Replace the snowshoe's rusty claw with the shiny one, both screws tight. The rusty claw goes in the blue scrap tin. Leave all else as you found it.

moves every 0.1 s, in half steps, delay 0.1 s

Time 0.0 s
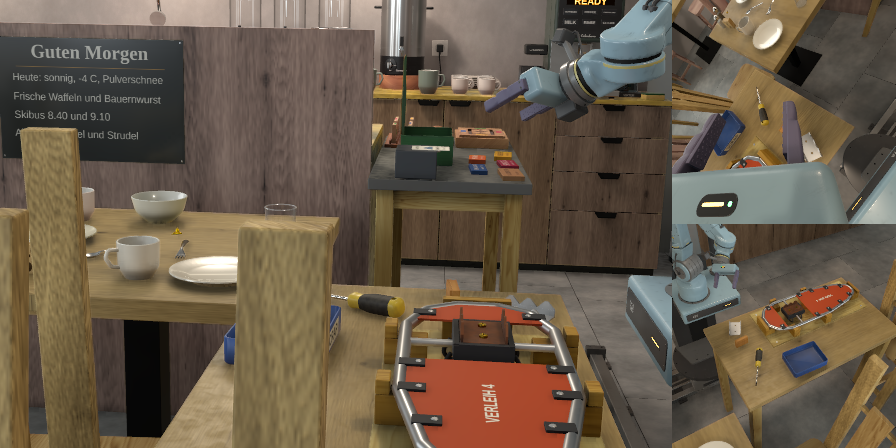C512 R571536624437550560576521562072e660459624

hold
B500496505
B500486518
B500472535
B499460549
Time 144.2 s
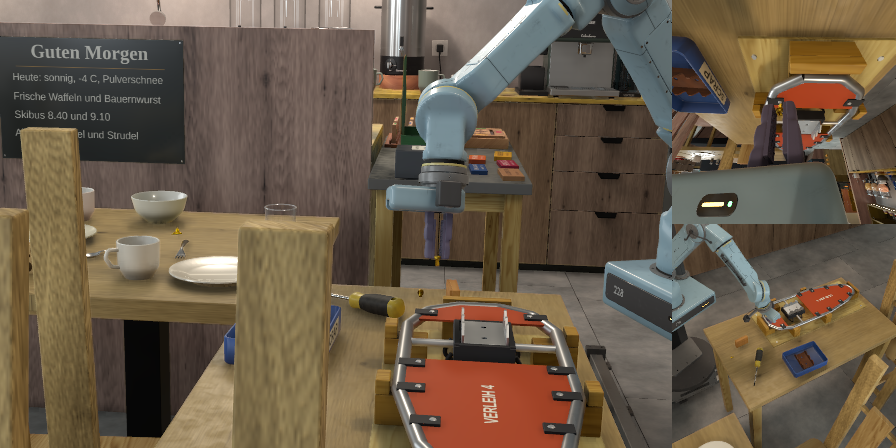C512 R540582579498597476597508522009e602485619

R516496443523400516500e502518465
R515496440520402513500e498520468
R515494436518400509500
R518494429517396506500
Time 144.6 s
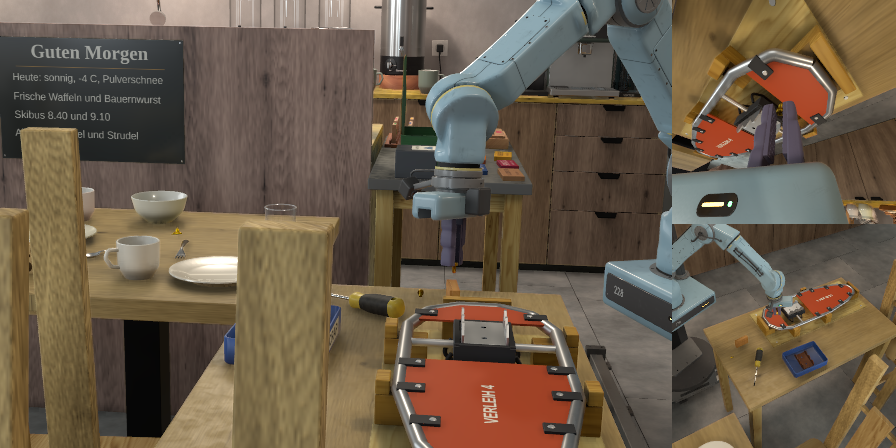C512 R544581564499600492544508589009e602490610

R518500426513402505500
R518510421510406503500
R516524429506428501500
R513536444503456499500e477542475
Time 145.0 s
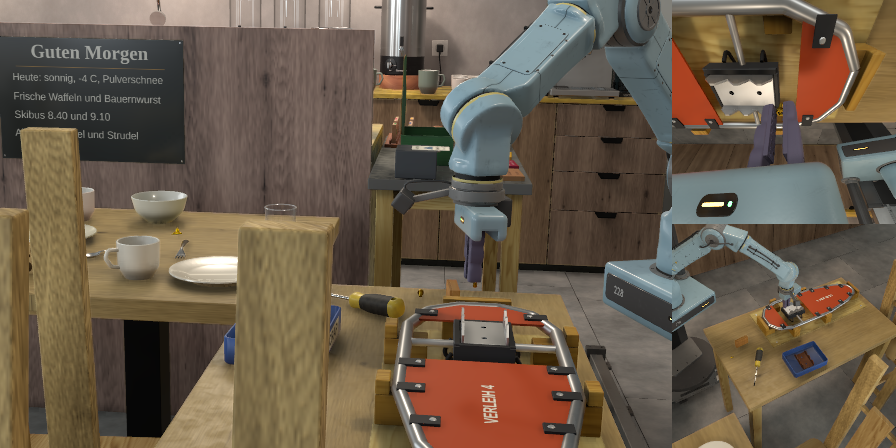C512 R547582549500600499484501599009e599495605

R508536462501480498500e475536487
R503526477500492500500e480524494
R504514488e492512498
Re497504501
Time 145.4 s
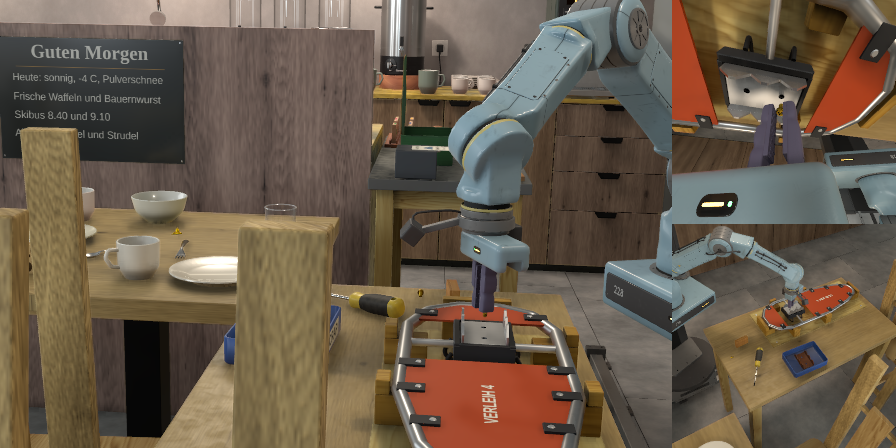C512 R549588542500600500469500595009e595503601

hold
hold
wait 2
R500502500
R497506501
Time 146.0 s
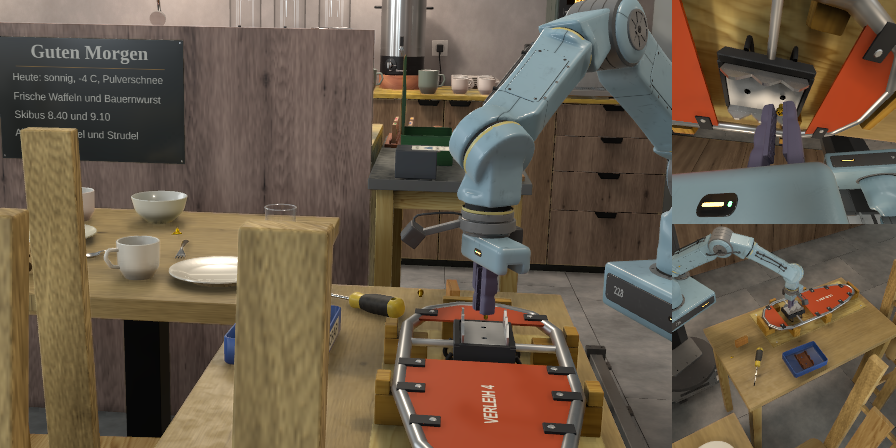C512 R549589542500600500469500595009e595504601

R496508503
R497510501
R500510500
R500512500
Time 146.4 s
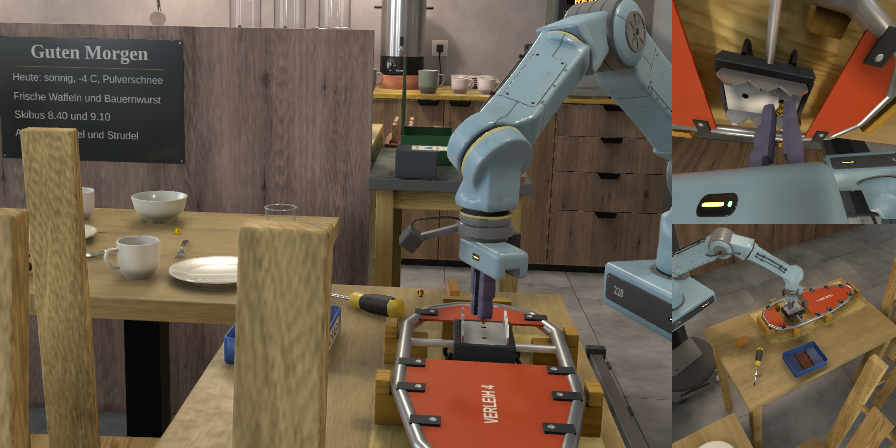C512 R548590542500600500469500595009e594504601

R500510500
R500510500
R500510500
R500512500
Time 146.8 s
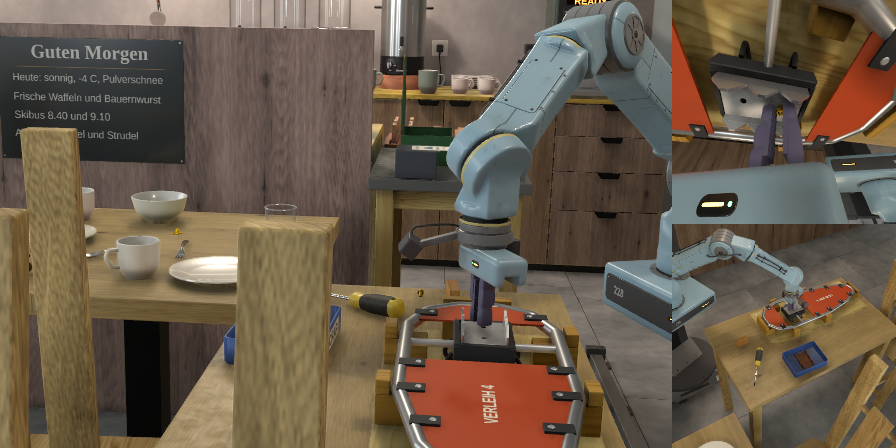C512 R548593542500600500469500595009e594505601

hold
R500500500
hold
hold
R501500498
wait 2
R501500498500514500500
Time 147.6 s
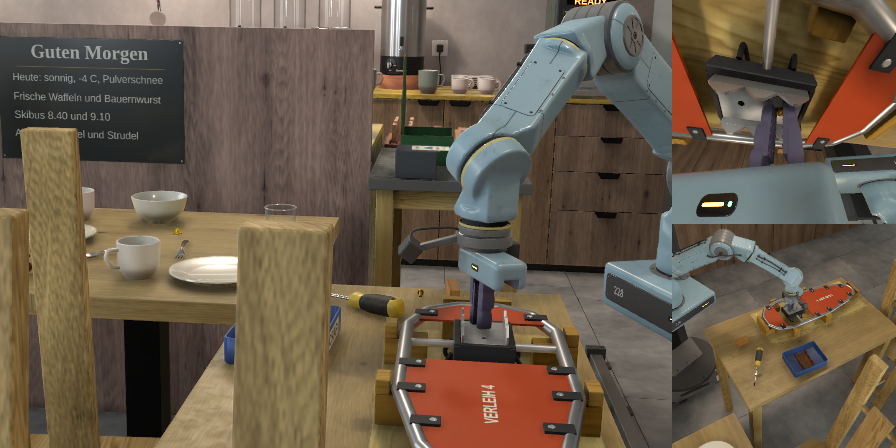C512 R548593542500600500469500595009e593506601

R502500501500534500500
R504500502498566499500
R505500503498596499500
R505500503500610500500
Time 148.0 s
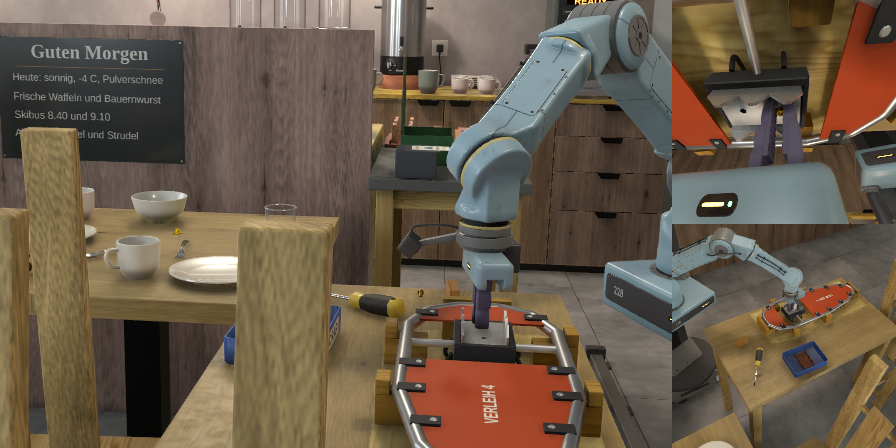C512 R549593543500600500506500600009e595505599

R505500503500610500500
R504500500500614500500
R504500500500610500500e532498472
R505500498499610502500
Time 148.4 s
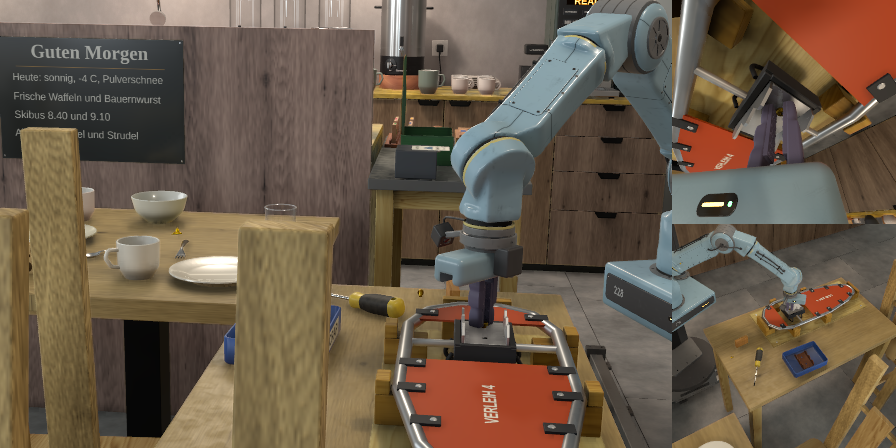C512 R550593543500600500579500562009e600504595

R506500496500610500500
R505500496498610499500
R505500496498610499500
R503498495500610500500e532512469
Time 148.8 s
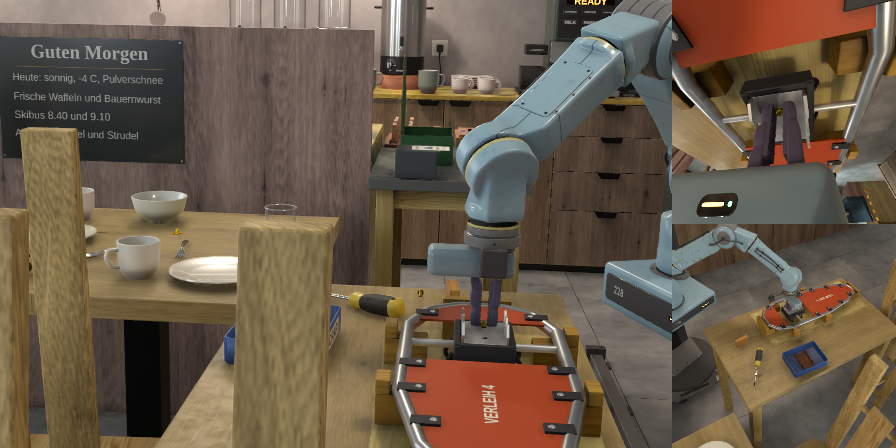C512 R551594543500600500598500482009e607504589

R503498495500610500500
R501498494498612499500
R499498493498612499500
R499498493498610499500e525524468
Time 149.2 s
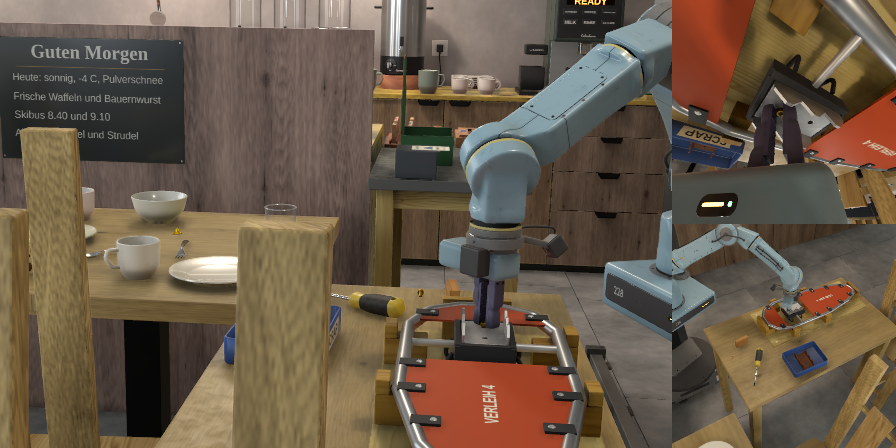C512 R551594541500600500552500414009e613507583

R498498495498610499500
R496498494498612499500
R496498495499612497500
R496498495498608499500
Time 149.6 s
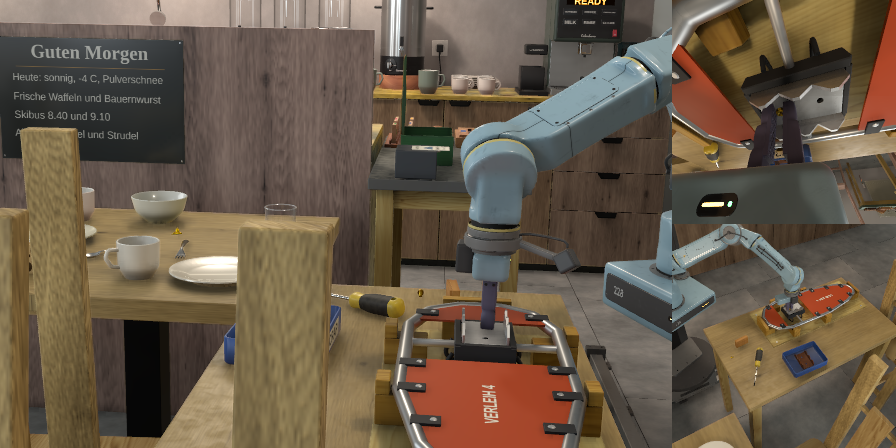C512 R550594540500600500461500408009e618514575

R495498497498612499500e518534473
R496498498498612499500
R496498500498612499500
R496498500498610499500
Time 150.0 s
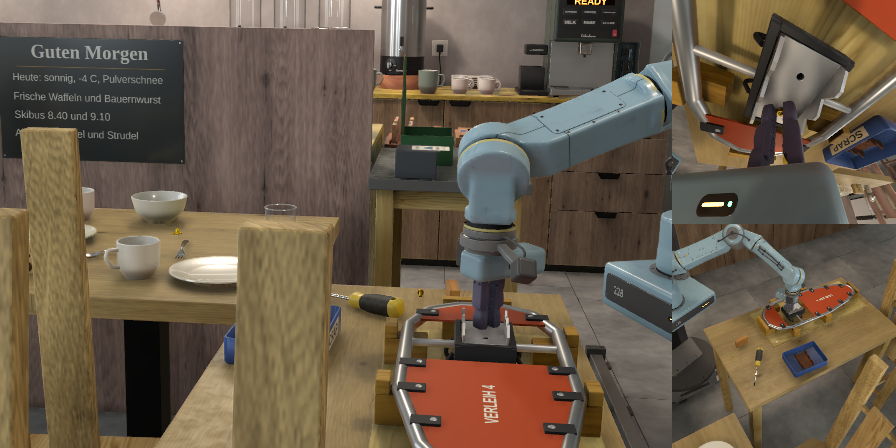C512 R549594540500600500409500459009e621520571

R497498501498610499500
R497498501498610499500e514538480
R499498502498610499500
R499498502497610501500
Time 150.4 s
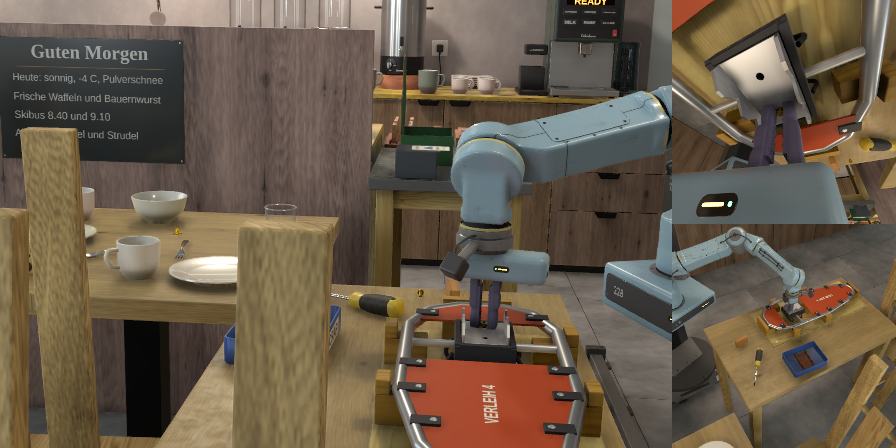C512 R548594541500600500408500540009e624528567

R501498503497602501500
R502498501500566500500
R501498498500526500500
hold
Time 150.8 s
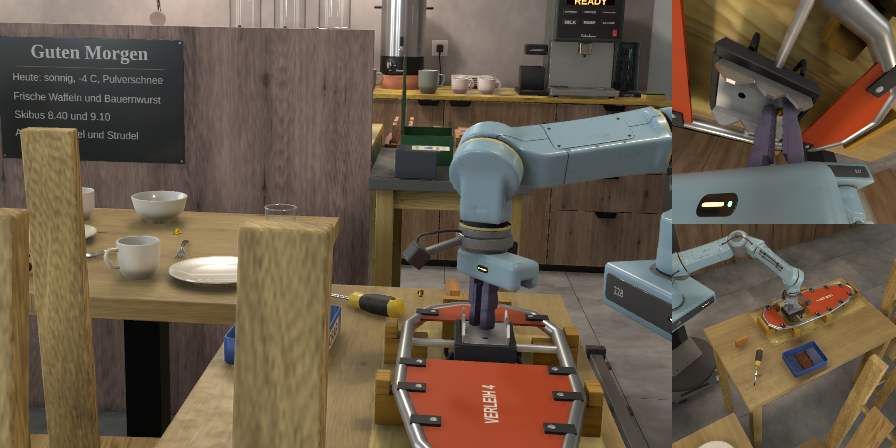C512 R548594542500600501447499585009e626534564

hold
R499498497498498499510
R498498499498490499505
R499498497500452500500
